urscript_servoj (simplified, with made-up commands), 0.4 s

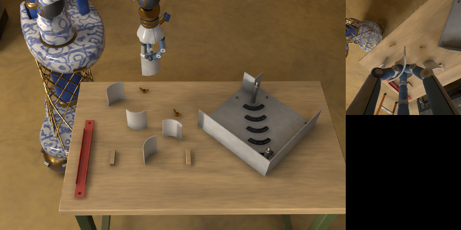R joints -26 31 5 66 -2 83 31, 521 262 1105, 0 1 -100, 100 -1 0, 0, tips 0 -9 146, 6 4 146, -7 4 145. Torso joints 527. Base. Camera 1537 -104 2141, -56 25 -79, 40 92 1
servoj([-0.4527, 0.5393, 0.0956, 1.1484, -0.0376, 1.4503, 0.5445])
rq_move(255)
set_thumb([0.000, -0.009, 0.146])
set_index([0.006, 0.004, 0.146])
set_middle([-0.007, 0.004, 0.145])
set_torso([0.527])
set_base([0.000, 0.000, 0.0000])

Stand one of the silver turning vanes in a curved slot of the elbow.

set_thumb([0.000, 0.006, 0.137])
set_index([0.000, -0.006, 0.140])
set_middle([-0.003, -0.005, 0.141])
set_base([-0.007, 0.020, -0.0304])
